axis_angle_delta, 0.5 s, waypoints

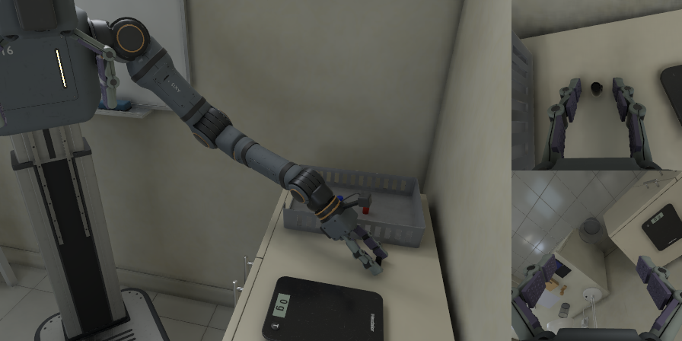R 599 9 472, 0 0 -100, 0 100 0, 106. L 619 576 26, 64 42 -64, 54 -84 0, 46. Camera 1106 -16 637, -77 44 -47, 50 87 -1

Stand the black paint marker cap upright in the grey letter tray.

right position: 0.0 0.0 0.0; gripper: 10.6
left position: 0.0 0.1 0.0; rotation: -0.87 0.48 0.08 0.1; gripper: 0.6
